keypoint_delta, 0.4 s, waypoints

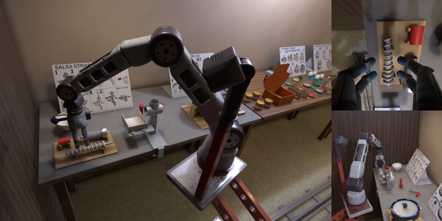R -309 624 626, 0 100 0, -46 0 89, 48, tips 18 -32 146, 18 32 147, -18 32 147, -18 -32 147. Base. Camera 734, 6 57 82, 99 -10 0

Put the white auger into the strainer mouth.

R496563504497500503502500495t500500500i500500500m500500500r500500500 B500500500
